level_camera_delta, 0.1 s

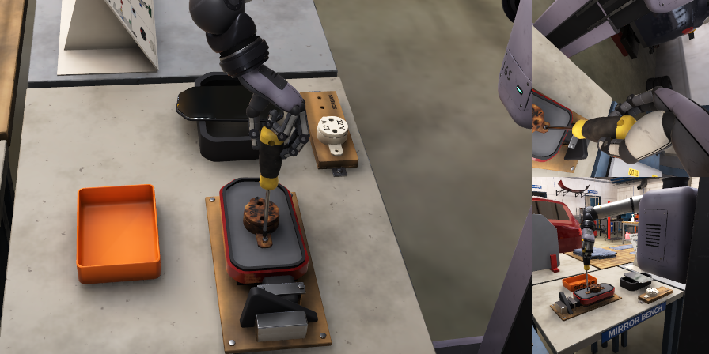R 52 732 881, -9 96 -27, 97 2 -25, 26, tips 13 18 104, 20 56 105, 5 56 105, -8 36 46. Base. Camera 969, 4 67 74, 100 -6 0

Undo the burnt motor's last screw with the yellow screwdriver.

R502497497499563500485t501527491i498486496m500487495r500500500 B500500500
